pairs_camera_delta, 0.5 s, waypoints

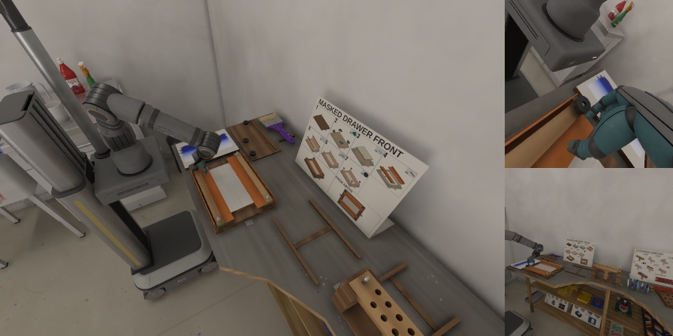R -202 3 916, 5 71 71, -62 -53 58, 24, tips 12 14 105, 12 65 105, 5 36 62. Base. Camera 703, -5 -71 -71

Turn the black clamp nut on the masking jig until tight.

position x=-34 y=+7 z=-5 rotation rx=-0.1 ry=+0.1 rz=+0.0 grip=-1 thumb thumb_x=+0 thumb_y=-1 thumb_z=+0 index index_x=+1 index_y=+0 index_z=+0 middle middle_x=+0 middle_y=+0 middle_z=+0 | base forward=+0 left=+0 turn_left=+0.0
